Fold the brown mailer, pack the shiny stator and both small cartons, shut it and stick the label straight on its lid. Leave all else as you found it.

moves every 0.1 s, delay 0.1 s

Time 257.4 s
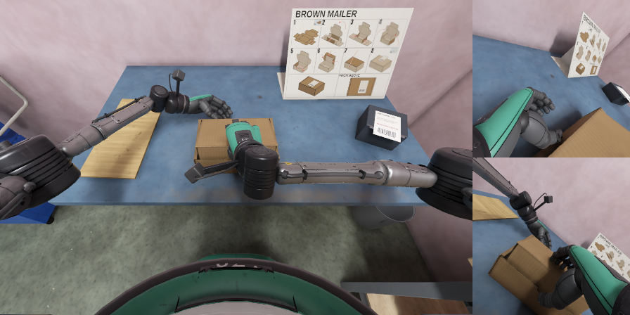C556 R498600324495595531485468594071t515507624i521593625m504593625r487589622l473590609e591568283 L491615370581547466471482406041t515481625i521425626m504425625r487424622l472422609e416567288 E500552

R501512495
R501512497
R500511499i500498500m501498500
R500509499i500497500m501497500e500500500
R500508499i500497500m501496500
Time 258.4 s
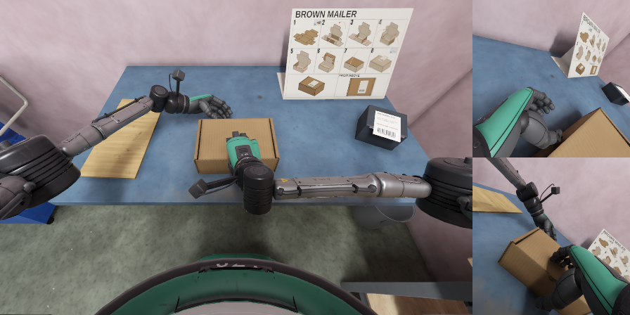C556 R499609321495595532485468593079t515501625i521593625m504596624r487593622l473592608e591571280 L491615370581547466471482406041t515481625i521425626m504425625r487424622l472422609e416567288 E500552

Rm500492501
hold
Rm500491502
hold
Ri501498501m500490502
Ri501499500m500490501
hold
Rm500489501
Ri499501500
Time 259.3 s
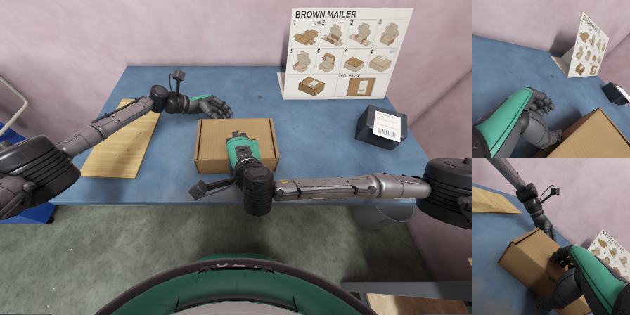C556 R498609322495594533485467593078t515501625i521593625m504595626r487593622l473592608e591571281 L491615370581547466471482406041t515481625i521425626m504425625r487424622l472422609e416567288 E500552

Rm500489500
Rm500488500
hold
Rm501488500
Rm501488500
Rm501487500
hold
hold
Rm500487500
Rm500486500
hold
hold
hold
Rm500485500
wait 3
Rm501485500
hold
Rm501484500
hold
Rm500484499
hold
R500505499
R501494501496500500500
R501482503495500500500
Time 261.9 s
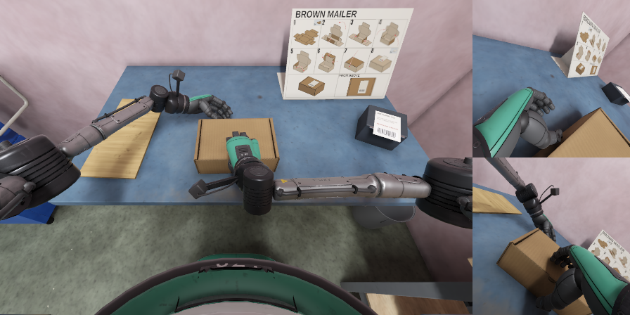C556 R498609322495594533485467593077t515501625i521593625m504593625r487593622l473593608e591571281 L491615370581547466471482406041t515481625i521425626m504425625r487424622l472422609e416567288 E500552

R500473506496500500500m500494500
R499471506497500499500m500510501e498488511
R500481503m500513501
Rm500512500
R500499500
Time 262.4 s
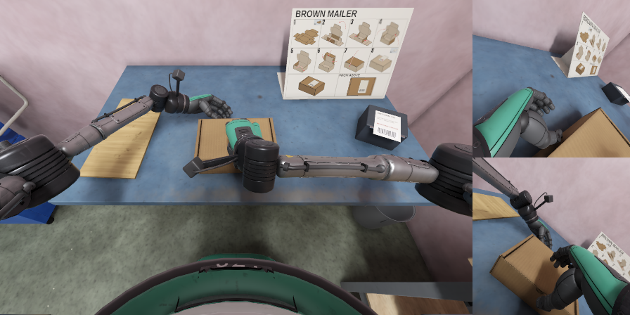C556 R499598323496596527484472595074t515501625i521593625m504587625r487593622l473593608e591566284 L491614370581547466471482406041t515481625i521425626m504425625r487424622l472422609e416567288 E500552

hold
Rm500501500 L500499500
R499496500e499505494 L500495500e503501497
R499489500e497508486 L501489500e507500494
R500482499e496504482 L501482499501500500500e511494493
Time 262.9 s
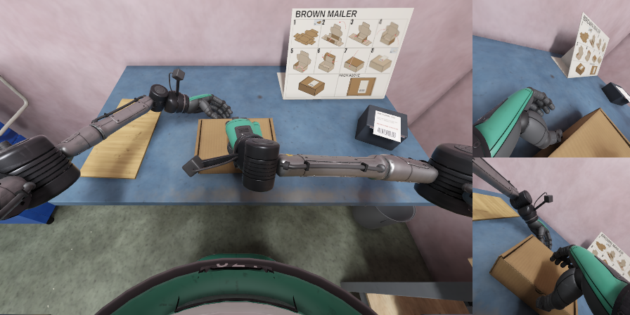C556 R499598324496596527484472595077t515501625i521593625m504593625r487593622l473593608e590567283 L490614370581547466471482406041t515481625i521425626m504425625r487424622l472422609e416567287 E500552

R500477499e496499481 L501477499e512489493
R500473499e494496482 L500472499e511485494
R500475500e495493484 L500475499e510483496
R500478500e496490487 L500478500e510482497
R500480500e496489488 L501480500e510482498
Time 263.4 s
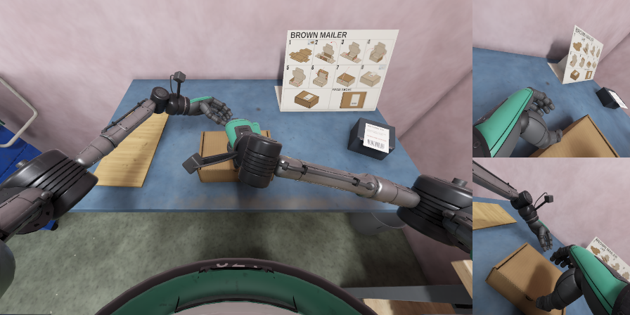C554 R498596327496596527484472595077t515501625i521593625m504593625r487593622l473593608e587579278 L490613374582547466471483406041t515481625i521425626m504425625r487424622l472422609e421573288 E500552

R500480500e496488488 L501481500e510482498
R500479500e496488488 L501479499e510481498
R500479500e495488488 L500478499e509480498
R500480500e495488488 L500479499e509479499
R500480500e495488488 L500481500e510479499
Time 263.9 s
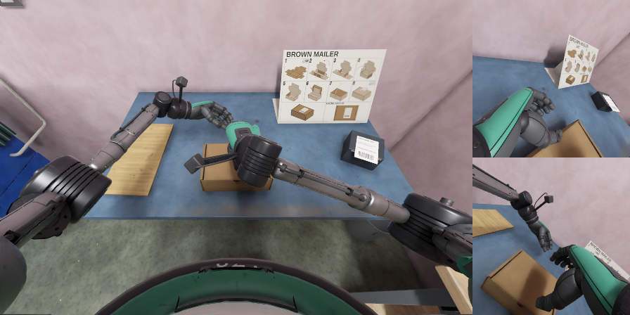C553 R499597330496596527484473595077t515501625i521593625m504593625r487593622l473593608e584585274 L491614377581547466471483406041t515481625i521425626m504425625r487424622l472422609e426576289 E500552

R500480500e493489486 L500481500e510480499
R500483500e492491484 L501483500e511480500
R500488500e492494483 L501488500499500501500e512483500
Re492502485 L501494499e510492500
R500499499 L500499499500500500500
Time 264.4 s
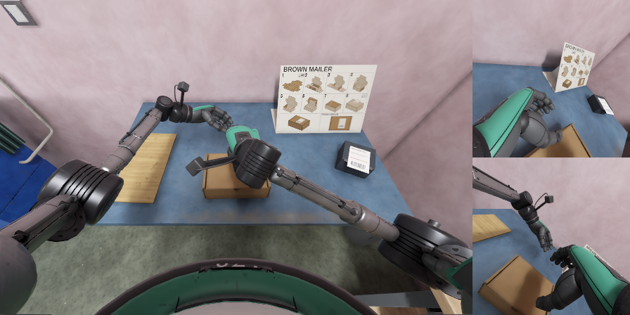C552 R499600331496596527484473595077t515501625i521593625m504593625r487593622l473593608e580591268 L491617378581547466471482406041t515481625i521425626m504425625r487424622l472422609e432577290 E500552

hold
hold
hold
R519506501498491488500i500498500m500498500r500498500l500498501
R539513501496482476500t500506500i500492500m500493500r500493500l500492501
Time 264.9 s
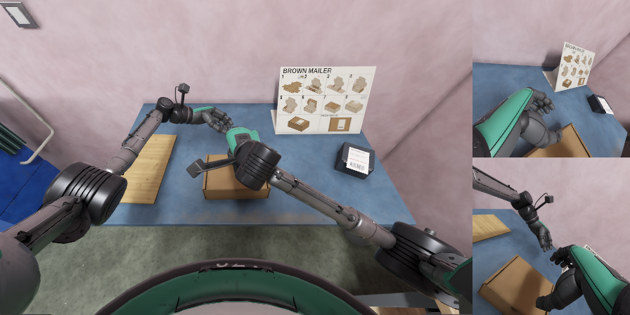C552 R499601331496596527484472595077t515501625i521593625m504593625r487593622l473593608e579593266 L491617378581547466471482406041t515481625i521425626m504425625r487424622l472422609e433578289 E500552

R547516502496479471500t500511500i500488500m500488500r500488500l500488501
R547516502496478471500t500511500i500488500m500488500r500488500l500488500
R547517501495478471500t500510500i500488500m500488500r500488500l500488500
R546517500495479470500t500509500i500488500m500488500r500488500l500489500
R546518500495479470500t500510500i500489500m500488500r500488500l500494500
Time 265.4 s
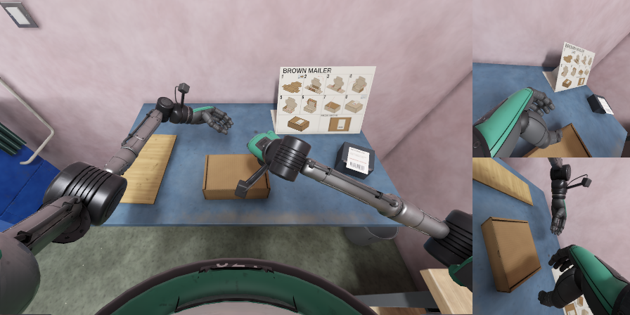C552 R523609332534590526442498582052t515512625i521579625m504579625r487579622l473578609e598581267 L491617378581547466471482406041t515481625i521425626m504425625r487424622l472422609e433578289 E500552

R546517500496479471500t500510500i500495500m500495500r500495500l500496500
R547518499496479471500t500502500i500499500m500499500r500496500
R548519499495479471500t500509498i500494499m500497499
R548519499495479471500t500502500i500498500m500498500
R548518499496478471500t500508499i500497500
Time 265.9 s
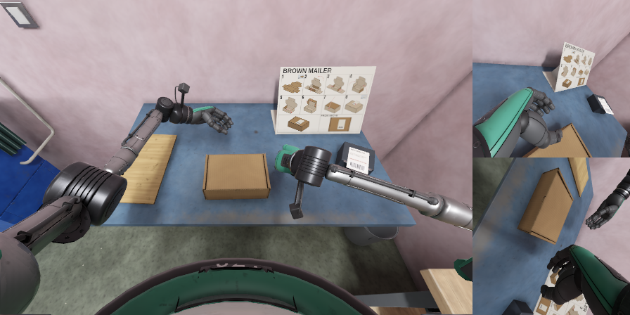C552 R550618332566564540427543553031t515523625i521569625m504569625r487568622l473570609e611569263 L491617378581547466471482406041t515481625i521425626m504425625r487424622l472422609e433578289 E500552

R549518499496478471500t501517496i500493498m500496499
R549519499495479471500t499500500i500501500m500500501
R549519499495479471500t500495501m500501500
R550518498496479471500
R551518498496479471500t500496501m500501500
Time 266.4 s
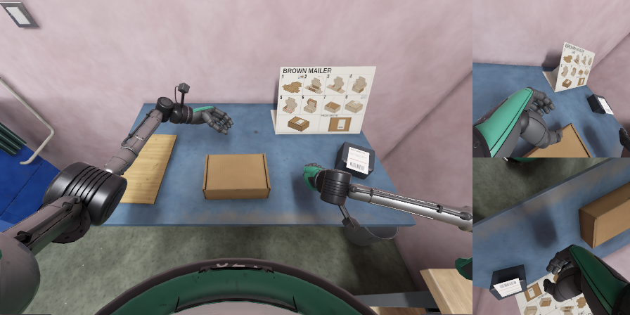C552 R577627333570529565447582521021t515530623i521565625m504567625r487568622l473570609e619561256 L491617378581547466471482406041t515481625i521425626m504425625r487424622l472422609e433578289 E500552

R550519499496479471500
R548521502496480473500
R544524506496483477500
R536529514497488484500e496507506
R526532520498493491500
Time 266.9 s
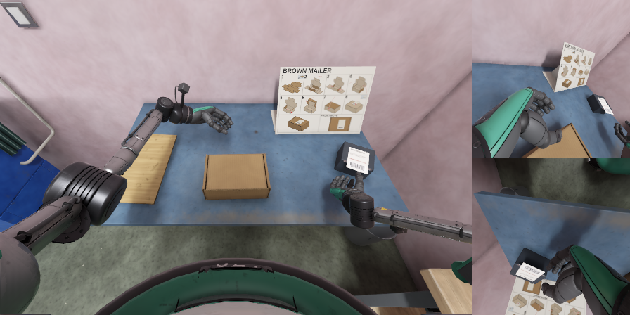C552 R603638335550502587492600502026t515526624i521567625m504568625r487568622l473570609e622557250 L491617378581547466471482406041t515481625i521425626m504425625r487424622l472422609e433578290 E500552

R514521515499497496500
hold
R499500500
hold
R500499502
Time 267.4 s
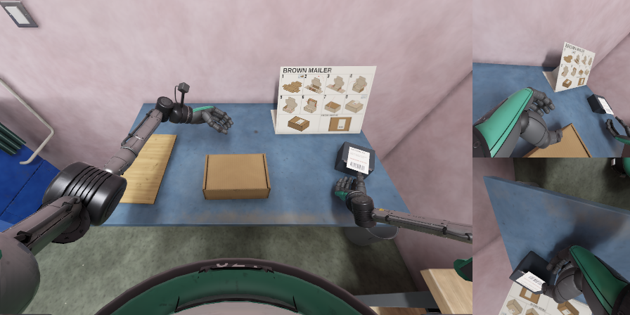C552 R610646341544500590501600500026t515526624i521567625m504568625r487568622l473570609e619561253 L491617378581547466471482406041t515481625i521425626m504425625r487424622l472422609e433578289 E500552

R505500513
R510500524500499501500
R510499524 L500500501
R508499517
R504499508500500500500
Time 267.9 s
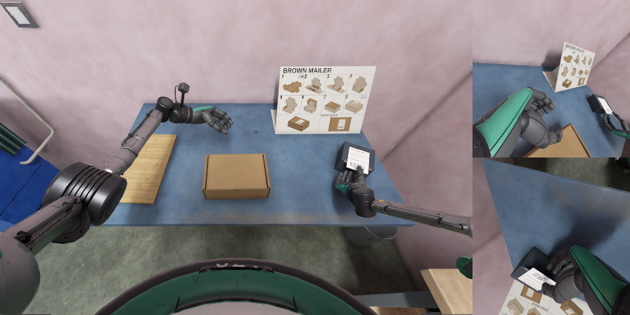C552 R613646348543500590500600500026t515526624i521567625m504568625r487568622l473570609e618562256 L491617378581547466471482406041t515481625i521425626m504425625r487424622l472422609e433578289 E500552

hold
R500500499
Rt500503500i500498500m500497500r500497500l500497500
Rt500506500i500496500m500495500r500495500l500495500
Rm500495500r500495500
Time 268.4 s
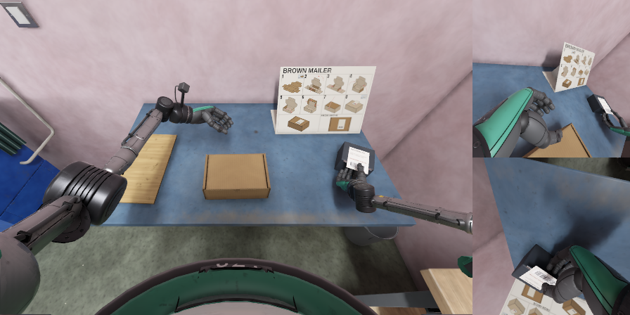C552 R614646351544500590500600500025t515527624i521567625m504567625r487567622l473570609e617562257 L491617378581547466471482406041t515481625i521425626m504425625r487424622l472422609e433578290 E500552

Rt500505500i500496500m500495500r500495500l500495500
Rt500504500i500496500m500495500r500495500l500495500
Rt500504500i500496500m500495500r500495500l500495500
Rt500505500i500495500m500495500r500495500l500495500
Rt500505500i500495500m500495500r500495500l500495500
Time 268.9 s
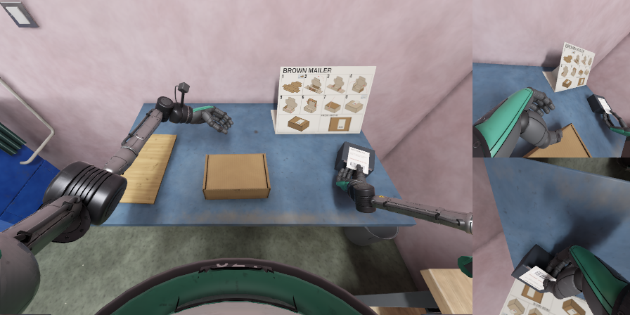C552 R614646351543500590500600500012t515534625i521561625m504560626r487560622l473562609e617562257 L491617378581547466471482406041t515481625i521425626m504425625r487424622l472422609e433578290 E500552

Rt500505500i500495500m500495500r500495500l500495500
Rt500505500i500495500m500494500r500495500l500495500
R500499500t500505500i500495500l500496500
R500498499t500502499i500499500m500499499r500496500l500496500
R499497499t500508497i500498499m500498498r500497500l500496500
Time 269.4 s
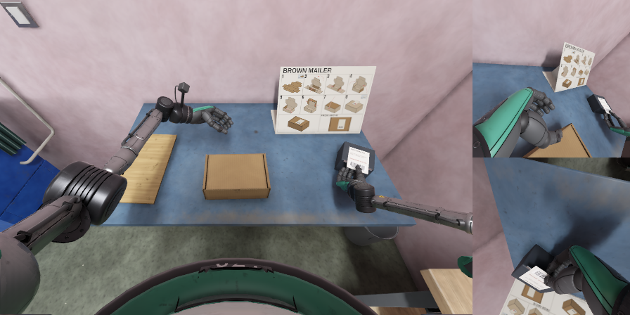C552 R614646351543500590500600500000t515540625i521554626m504553626r487552622l473555609e617562257 L491617378581547466471482406041t515481625i521425626m504425625r487424622l472422609e433578290 E500552

R498495498t501515494i500495497m500496497
R498494495t502518493i500492496m500494497
R496492492t502516494
R495488489t501515494i499491497m501493497r500499500
R493479485
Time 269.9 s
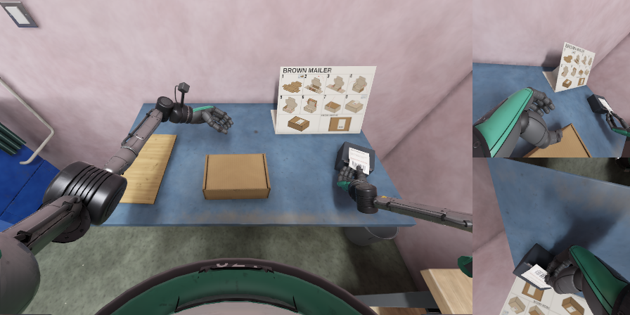C552 R613644349543500590500600500000t516543624i521554625m503553626r487549622l473550609e619560255 L491617378581547466471482406041t515481625i521425626m504425625r487424622l472422609e433578289 E500552

R492473483
R494481489
R498493496
hold
hold
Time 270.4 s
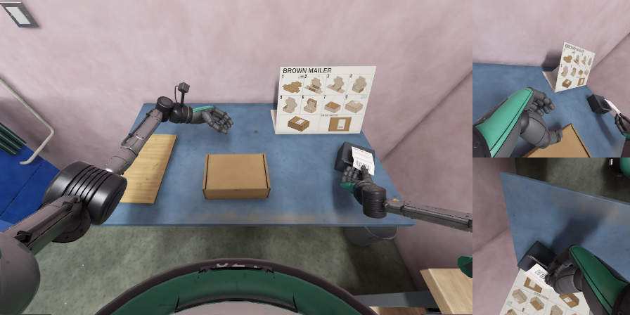C552 R610635343543500590500600500000t515543624i520554625m504552626r487548622l473550609e623554251 L491617378581547466471482406041t515481625i521425626m504425625r487424622l472422609e433578290 E500552

R479496498500492500500 L495501494507509505500t500498500i500502500m500502501r500503500l500503500
R459491494499484500500 L489501488515518509500t500494499i500503499m500501500
R451489492499482500500 L487500486518521511500t500498500i500502500m500502500l500502500
R451489493499482500500 L487501486518521511500l500501500
R451489494499482500500 L488502486518521511500t500501500
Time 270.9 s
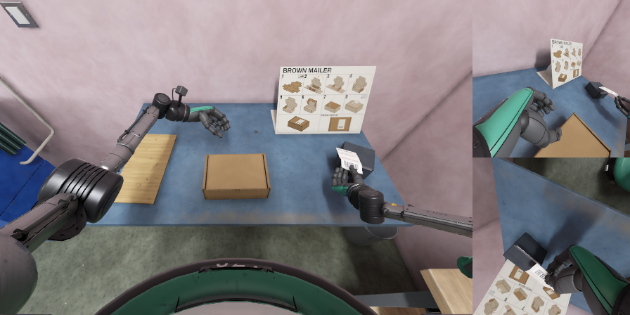C552 R596632341526501596500600499000t515543624i520554625m504552626r487548622l473550609e623553249 L487618374567562460454494412035t515478624i521428625m504427625r487427622l472425609e431576290 E500552

R452490494499483500500 L488502486518521511500
R451492495498487501500 L489502485518521511500
R450494495498491501500e492510515 L488502485518521512500
R448497495498495500500 L488502484518521511500
R447499496498498500500 L488503484518521511500
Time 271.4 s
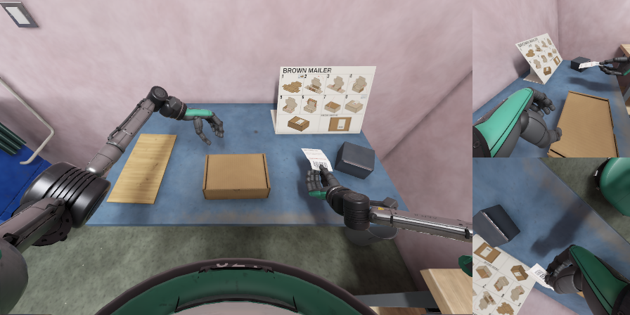C552 R568628338500504600500600496000t515543624i520554625m504552626r487548622l473550609e622555252 L479620366535587467423507437036t515479624i521427626m504428625r487427622l472425609e424577288 E500552

R447500496498500500500 L488503484517521511500
R447500496498500500500 L488503484517521511500
R447500496497500500500 L488503483517521511500
R447500496 L489503484516519510500
R447500495498500500500 L493502490510512506500
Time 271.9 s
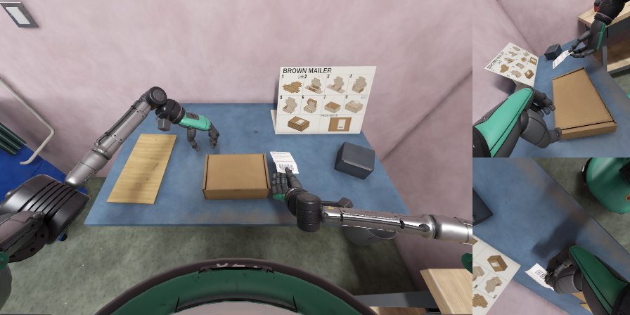C552 R542628336498508600500600492000t515543624i520554625m504552626r487548622l473550609e609569265 L472622359509599488405505470036t515479624i521427626m504428625r487427622l472425609e415579282 E500552

R448500495497500500500e461522523
R450501498497500500500
R453503502497500500500
R463508511494500500500
R475511518493500500500
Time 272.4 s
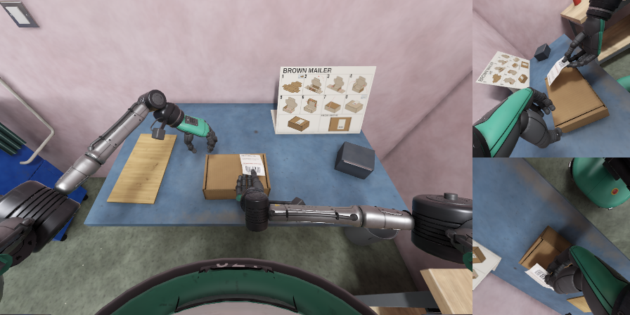C552 R511629334498514599500599486000t515543624i520554625m504552626r487548622l473550609e588581276 L469623356500600500401500484036t515479624i521427626m504428625r487427622l472425609e413579279 E500552

R487507514495500500500
R496502505
hold
hold
hold
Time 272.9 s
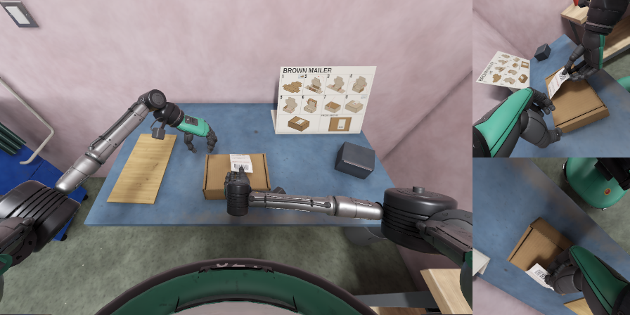C552 R504632339499521598501598480000t515543624i520554625m504552626r487548622l473550609e580583280 L469623356500600500401500484036t515479624i521427626m504428625r487427622l472425609e413579280 E500552

hold
R500500501498500497500 L525504502500502500500
R499500502497501493500 L551509504500504501500
R499500503497501492500 L562511504501506501500
R499501502497501493500 L559513504501505500500
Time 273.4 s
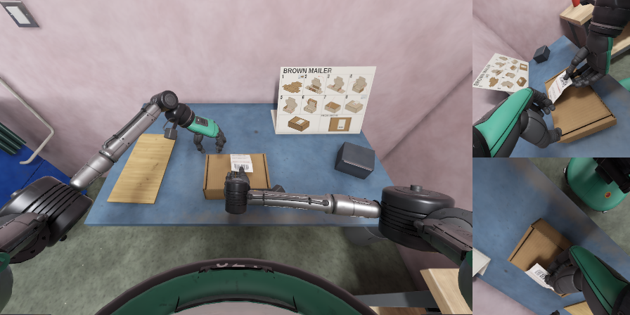C552 R504632340500523597506597477000t515543624i520554625m504552626r487548622l473550609e579582281 L480625357500600499401500487036t515479624i521427626m504428625r487427622l472425609e420580283 E500552

R499503501498500495500 L550520502501504500500
R499506500 L538525500501504500500
R499507499t501514495i500490496 L521517500
R499507499 L506506500
L500504499
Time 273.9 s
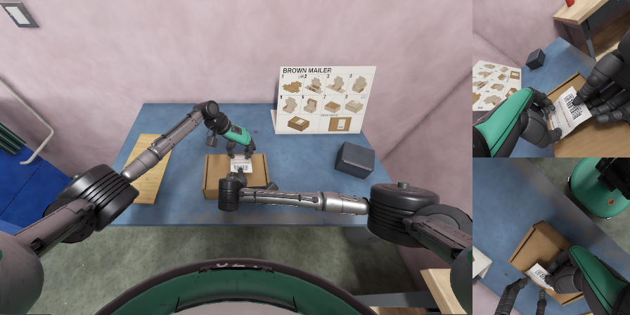C552 R504635340502525597513596474000t516543624i521554625m504552626r487548622l473550609e574583282 L503635358499600500400499495036t515479624i521427626m504428625r487427622l472425609e438579289 E500552

R500501500 L499507499
L500509499
L501508499
L500508499
L499508499
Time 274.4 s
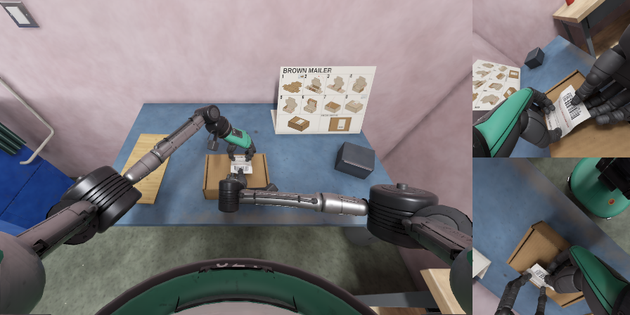C552 R504636340502525597512596474000t516543624i521554625m504552626r487548622l473550609e574583282 L504638358500600500400500495036t515479624i521427626m504428625r487427622l472425609e439580288 E500552

L500508499
L500508500
hold
hold
hold
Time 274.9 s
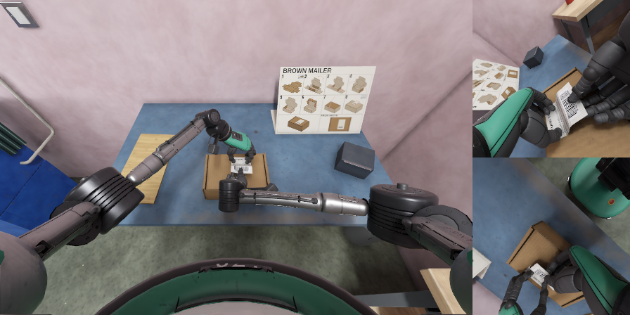C552 R504636341502525597512596475000t516543624i521554625m504552625r487548622l473550609e574583282 L504641358500600500400500495035t515479624i521428625m504428625r487427622l472425609e440581288 E500552

Rt500511496i499492497m500495498 Lm499498501
Rt500504499i500497499m500498499 Li500498500
Rt500499500i500501500m500501500r500501500l500501500
Rt500499500i500502500r500502500l500502500
Rt500498500i500502500m500502500r500503500l500503500 Lm500498501
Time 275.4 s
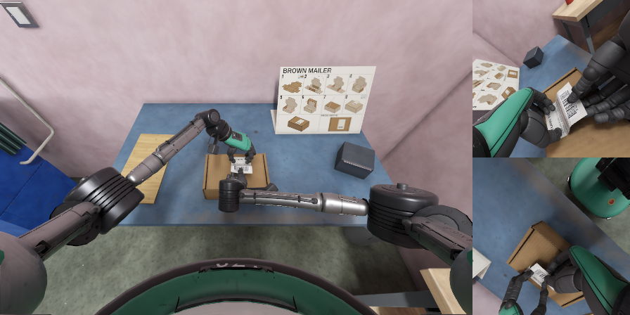C552 R504636341502525597512596474000t516542625i522554626m504553626r487548622l473550609e574583282 L504641358500600501400500495035t515479624i521428625m504428625r487427622l472425609e440581288 E500552

Rt500498500i500503500m500502500r500503500l500503500 Lm500497501
Rt500494500i500506500m500506500r500507500l500506500
Rt499491500i500511500m500509500r500514500l500509500 Lt500501500
Rt499492500i499511500r500511500 Li500498501
Ri499509500r500507500l500507500 Lm500497502
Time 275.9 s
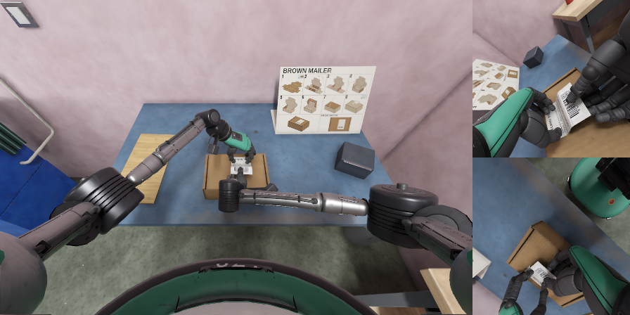C552 R504636341502525597512596475009t516536625i521560625m504559626r487556622l473557609e574583282 L504641358500600501400500495036t515478624i521428625m504428625r487427622l472425609e440581288 E500552

Rm500503500l499505500 L499504500
Rt500499500i500498500m500503500r500502500
Ri500495500m500504500
R501501499501500500500r500503500l500501500
R501500498502500500500
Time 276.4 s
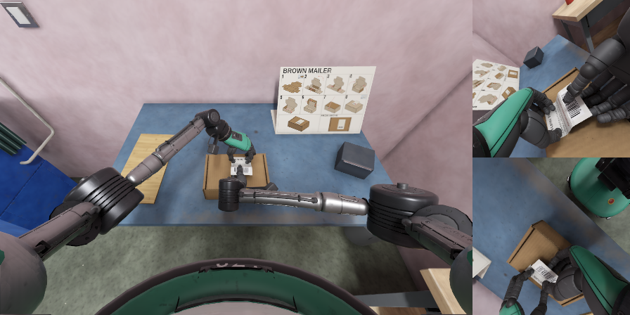C552 R504635341502525597512596475018t515531625i521566625m504561625r487563621l472565609e574583282 L504641358501600501400501495036t515479624i521428626m504428625r487427622l472425609e440581288 E500552

R501500495m499504500 Li500498500
R501500492i501499500
R501500490i501499500 Lm499496501
R501500487i500497500m500503501r500499500
R501499483i500494499 Lt500499500
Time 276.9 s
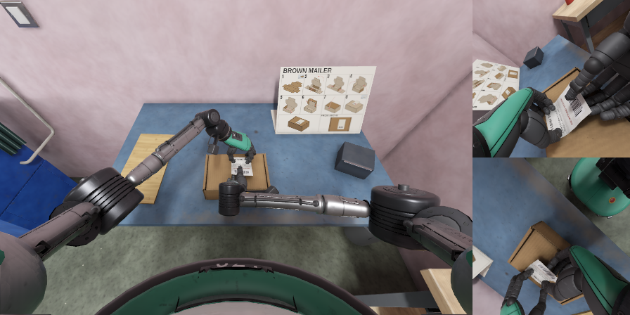C552 R504634339502523597512597477020t515531625i522567626m503563625r487565622l473566609e575583281 L504641358501600501400501495037t515479624i521427625m504428625r487427622l472425609e440581288 E500552

R501498482
R501498482i500494498m501498500 Lt498499500i500501500
R500498481i499493498 Lt499497500i500503500m500500501
R500497482i499497499 Lt499500500i499502500m500501501
R500498485i500501500m500499500 Lt500501500
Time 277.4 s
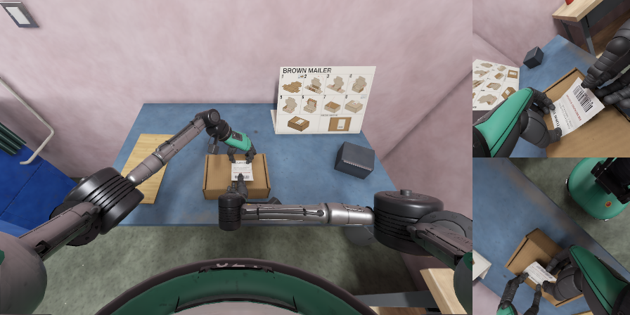C552 R504634330502524597512596476017t515531625i521561625m504565625r487564622l473566609e577585279 L504641358501600501400501495037t515478624i521426626m504426625r487427622l472425609e440581288 E500552

R500499492 Lm501501500
R500500498i500502500 Lt500501500
hold
hold
R506494490504501500500 L499498491e490502496
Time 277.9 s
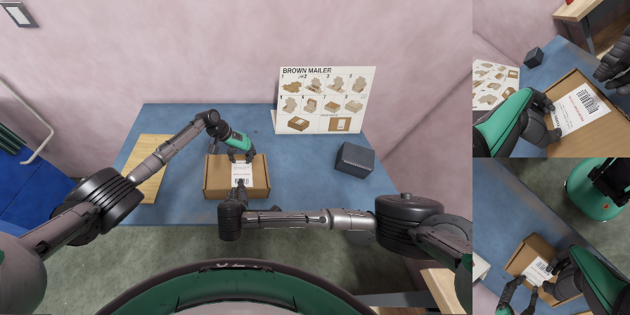C552 R504633326502524597512596476018t515531625i521563625m504564625r487564622l473566609e577586278 L504641358501600501400501495037t515479624i521427625m504427625r487427622l472425609e440581288 E500552

R514489482508501500500 L500493482
R524489484507500500500 L501491474
R532491490505500500500 L501495471
R538492496503500500500 L501502481
R541493500502500500500 L501508494
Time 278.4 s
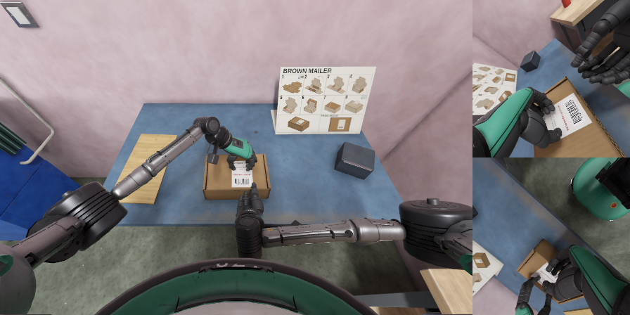C552 R516628319503514599512598486018t515531625i521563625m504564625r487564622l473566609e587584274 L504639347500600501400500495036t515479624i521428626m504428625r487427622l472425609e432585282 E500552

R542493502502500500500 L500511500
R541494501502500500500 L500511501
R541493500502500500500 L500507500
R538494500t500497500i500503500m500502500r500502500l500503500 L498505498i500498500m499498501
R524496501501501500500t500491500i500508500m500508500r500508500l500508500 L499499491
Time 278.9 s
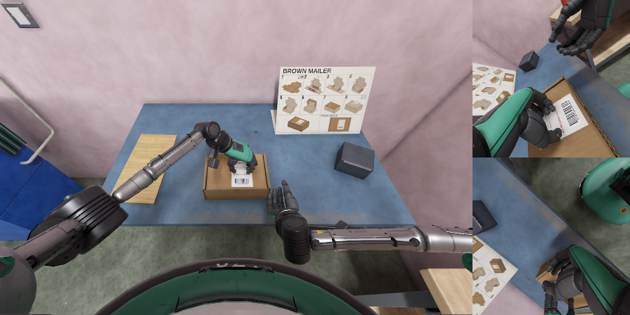C552 R538625319502511599512599489018t515531625i521563625m504564625r487564622l473566609e607572266 L505642347500600501400500495035t515479624i520429625m504429625r487427622l472425609e432586282 E500552

Rt500497500i500502500m500502500r500502500l500502500 L499493483i501498500m499498501
R500500501t500494500i500506500m500506500r500506500l500505500 L500490477
Rt500492500i500509500m500509500r500509500l500509500 L500493473
Rt500486500i500515500m500515500r500512500l500515500 L500501481
Rt500483500i500517500m500517500r500514500l500517499 L500507493m501501499
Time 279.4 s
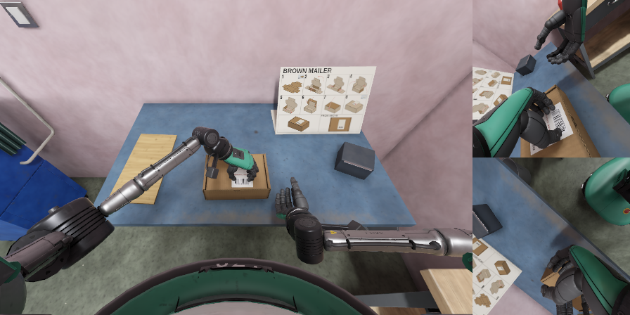C552 R542624319503510599512599490038t515521625i521574625m504574625r487575622l473576610e612568263 L504639336500600501400500495037t515479624i521427625m503427626r487427622l472425609e426589276 E500552

Rt500481500i500518500m500517500r500517500l500516497 L501511500
Rt500481500i500517500m500518500r500517500l500515495 L501511501
Rt500482498i500517499m500518499r500520500l499513494 L500507500
Rt500487498i500512499m500513500r500512500l499510495 Lm500498501
Rr500508500l500505498 Li499499501
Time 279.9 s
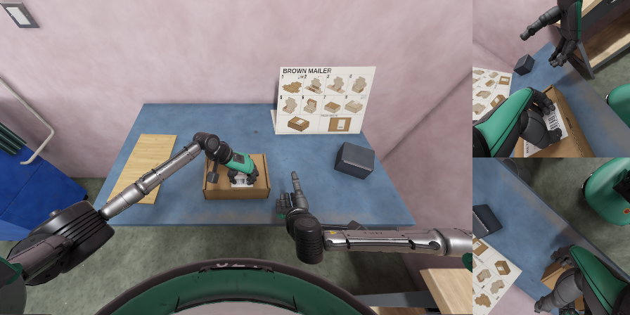C552 R542624320503510599512599490094t515493624i521602625m504602625r487601622l472601604e611568263 L505642336500600501400500495036t515479624i521428625m504429624r487427622l472425609e426590275 E500552

Rr500504500l500502499
Rm500501500
Lm499498502
hold
Lt501499501m499497502
Lt501499500
R501500502 Li500497500
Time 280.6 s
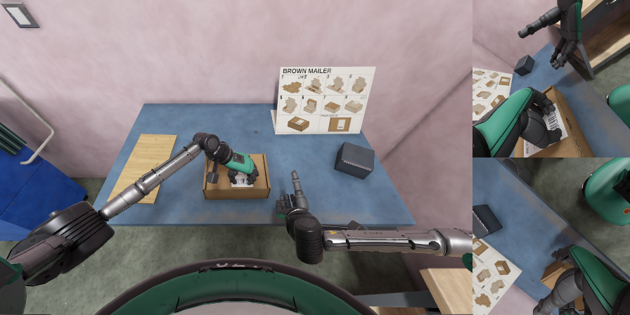C552 R542624320503510599512599490096t515487623i521606624m504606626r487607622l472603603e611568263 L505642335500600501400501495036t515479625i521429625m504429625r487427622l472425609e426590275 E500552

Lt501499500m500497501
hold
Lm500496502
Li501498501
L495496501t501506500i501493501m500490502r500494500l500494500
L490480500499499500500t501513500i501485500m500482501r500489500l500490500
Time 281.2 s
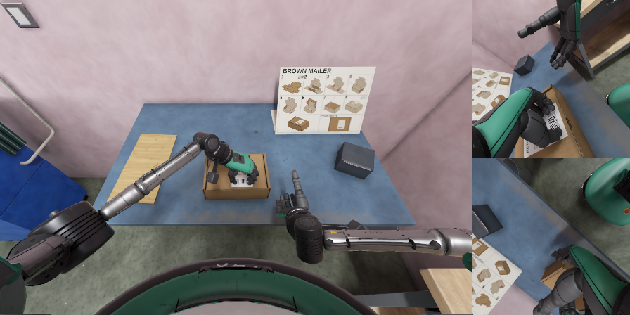C552 R542624320503510599512599490096t515487623i521606624m504606626r487607622l472603603e612568263 L505642335500600501400500495036t515478625i521426626m504427625r487427622l472425609e426590275 E500552

L482469499500497498500t500517500i500484499m500481499r500486500l500485499
L469472497500496498500t499518499i500485499m500485498r500484500l500485498
R499499499 L458480495500495497500t499516500i499487500m500489499r500484499l500487496
L452485495500494496500
L450488495500494496500t500505500m500497500l500496498
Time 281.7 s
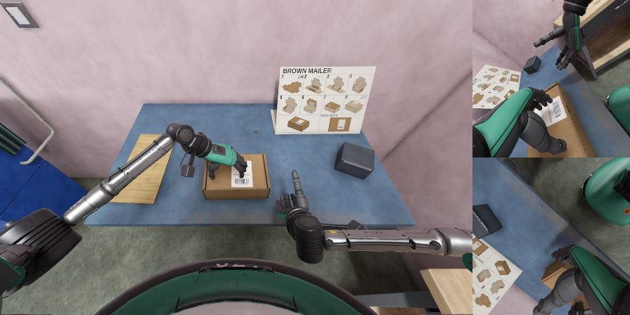C552 R542624320503510599512599490096t515487623i521606624m504606626r487607622l472603603e611568263 L492630334503600501401503489080t515500624i521405625m504404625r487407622l472406607e413587270 E500552

L449488496500494497500l500499500
L449488496500493497500l500501501
L450488495500493497500l500500501
L450489495500494497500l500499500
L450488495500494496500
